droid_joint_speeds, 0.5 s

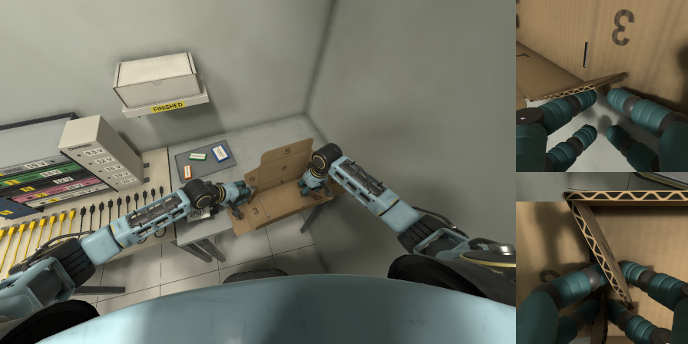R joints 17 36 -34 93 39 -86 -77, 437 -254 814, 2 1 -100, -27 96 0, 0, tips 20 5 125, 19 22 127, -19 7 128, -19 -9 128. L joints 29 35 -69 97 47 -38 -9, 435 8 832, 30 -58 -76, -34 68 -65, 8, tips 19 12 131, 19 -12 131, -19 -12 131, -19 12 131. Torso joints 794. Base. Head -7 57. Camera 119 -7 1480, 54 -6 -84, -12 -99 0

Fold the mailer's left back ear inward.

[0.00, 0.00, 0.00, 0.00, 0.00, 0.00, 0.00, 1.00, 0.000, 0.000, 0.000, 0.000, 0.000, 0.000, 0.000, 0.000, 0.000, 0.000, 0.000, 0.000, 0.06, -0.16, -0.23, -0.29, 1.05, 0.56, -1.15, 0.93, 0.000, 0.000, 0.000, 0.000, 0.000, 0.000, 0.000, 0.000, 0.000, 0.000, 0.000, 0.000, 0.000, 0.000, 0.000, 0.000, 0.00, 0.00]
